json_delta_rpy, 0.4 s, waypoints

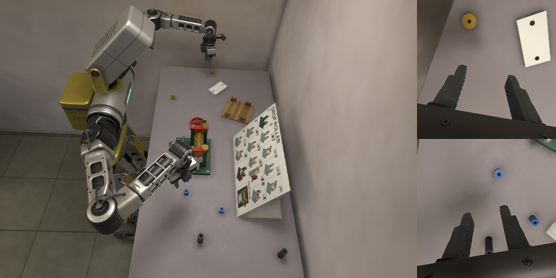R 337 -282 184, 0 1 -100, 79 62 1, 36. L 424 505 128, 0 -1 -100, 28 -96 1, 52. Base. Camera 393 -799 1166, 4 59 -80, 100 2 6

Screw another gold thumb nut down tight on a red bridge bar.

{"right": {"position": {"x": -18.2, "y": -37.2, "z": -28.1}, "rotation": {"roll": -0.3, "pitch": 0.2, "yaw": 0.1}}, "left": {"position": {"x": 32.3, "y": 55.0, "z": -49.2}, "rotation": {"roll": 0.4, "pitch": -0.4, "yaw": 5.0}}}
